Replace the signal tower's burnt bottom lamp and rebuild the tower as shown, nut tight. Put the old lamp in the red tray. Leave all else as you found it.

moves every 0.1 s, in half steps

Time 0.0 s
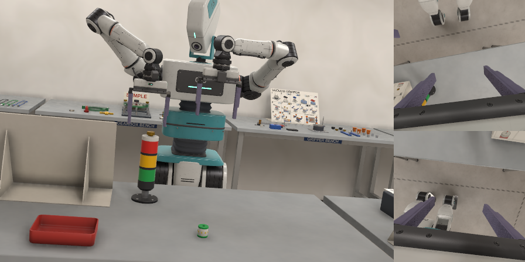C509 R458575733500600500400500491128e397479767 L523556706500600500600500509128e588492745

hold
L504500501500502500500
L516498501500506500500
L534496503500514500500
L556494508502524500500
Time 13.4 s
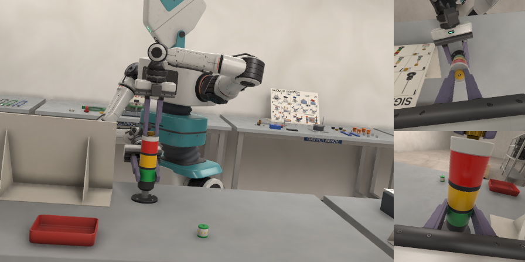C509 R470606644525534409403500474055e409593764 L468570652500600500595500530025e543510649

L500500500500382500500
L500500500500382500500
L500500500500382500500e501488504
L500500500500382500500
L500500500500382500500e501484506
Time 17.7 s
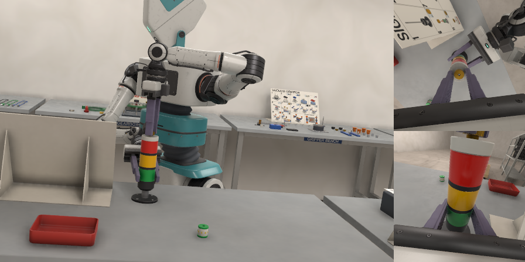C509 R470606644524534409403500474055e409593764 L468570652500600500535500594033e543507650

L498500500500616500500
L500502500500616500500e497508497
L500500500500618500500
L500500500500618500500
L500500500500618498500e497506497
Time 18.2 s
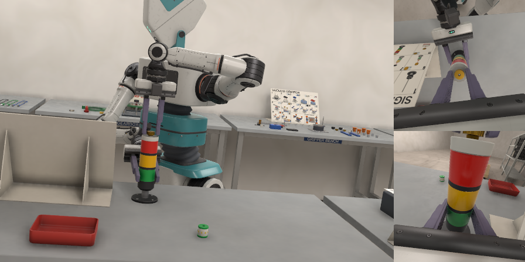C509 R470606644524534409403500474055e409593764 L468570652500600500600500510033e543511649

L500500500500618498500
L500500500500616500500
L500502500500616500500e498508498
L500500500500608500500
L498500500500592500500
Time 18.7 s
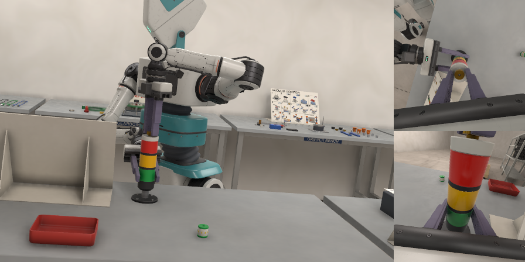C509 R470606644524534409403500474055e409593764 L468570652500600500554500416033e543513648

L500502498500564500467
L500500498500530500500
hold
hold
hold
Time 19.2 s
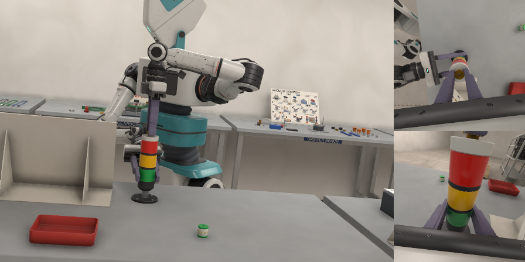C509 R470606644524534409403500474055e409593764 L468570652500600500528500404025e542514648

hold
L500500500500476500500
L500500500500436500500e502490502
L500500500500406500500
L500500500500392500500
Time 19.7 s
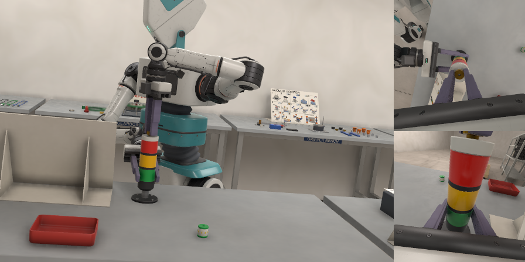C509 R470606644524534409403500474055e409593765 L468570652500600500565500424024e543512648

L500500500500386500500e501488504
L500500500500382500500
L500500500500382500500
L500500500500382500500e499488504
L500500500500382500500
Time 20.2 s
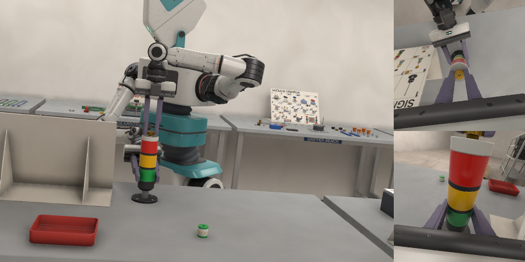C509 R470606644524534409403500474055e409593764 L468570652500600500597500524024e543510649

L500500500500384500500
L500500500500384500500e499488504
L500500500500382500500
L500500500500382500500
L500500500500382500500e501484506
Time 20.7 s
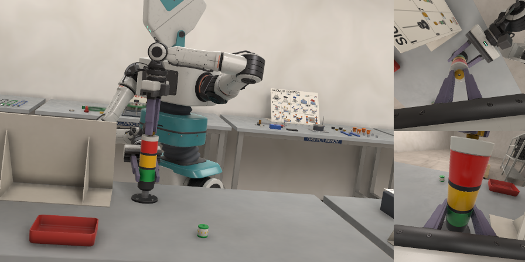C509 R470606644524534409403500474055e409593764 L468569652500600500520500598024e543507650

L500500500500382500500
L500500500500382500500
L500500500500382500500e501484506
L500500500500384500500
L500500500500384500500
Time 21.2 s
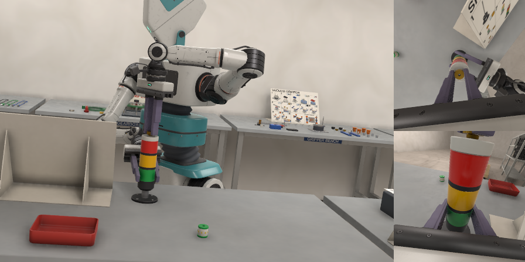C509 R470606644524534409403500474055e409593764 L468569652500600500421500561024e543503652

L500500500500382500500
L500500500500382500500e500482508
L500500500500382500500
L500500500500382500500
L500500500500382500500e500482508
